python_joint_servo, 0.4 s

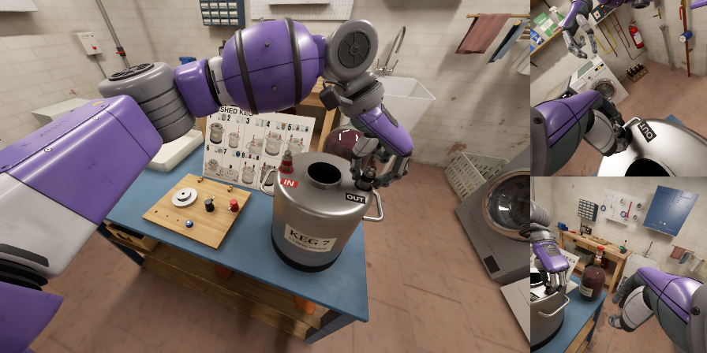R joints 120 95 -61 122 -79 64 -152, 436 -314 392, 17 32 -93, 97 10 21, 20, tips 15 29 125, 24 64 125, 6 64 125, -10 40 66. L joints 122 19 -81 86 110 -68 -29, 484 -85 286, 0 1 -100, 10 100 1, 22, tips 14 -29 124, 23 -65 124, 6 -67 124, -10 -43 55. Torso joints 399. Base. Head 18 43. Camera 176 26 525, 70 23 -68, 32 -95 0
right.servo_j([2.086, 1.667, -1.057, 2.125, -1.374, 1.111, -2.645])
right.gripper.move(0.020)
right.move_thumb(0.015, 0.029, 0.125)
right.move_index(0.024, 0.064, 0.125)
right.move_middle(0.006, 0.064, 0.125)
right.move_ring(-0.010, 0.040, 0.066)
left.servo_j([2.138, 0.333, -1.407, 1.508, 1.923, -1.192, -0.514])
left.gripper.move(0.022)
left.move_thumb(0.014, -0.029, 0.124)
left.move_index(0.023, -0.065, 0.124)
left.move_middle(0.006, -0.067, 0.124)
left.move_ring(-0.010, -0.043, 0.055)
torso.move(0.399)
base.move(0.000, 0.000, 0.000)
head.move(0.322, 0.743)

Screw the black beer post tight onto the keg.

right.servo_j([2.089, 1.665, -1.054, 2.123, -1.372, 1.116, -2.645])
right.move_index(0.023, 0.065, 0.125)
left.servo_j([2.335, 0.399, -1.616, 1.841, 1.445, -1.016, 0.649])
left.gripper.move(0.018)
left.move_thumb(0.014, -0.033, 0.123)
left.move_middle(0.006, -0.066, 0.124)
left.move_ring(-0.010, -0.042, 0.056)
torso.move(0.398)
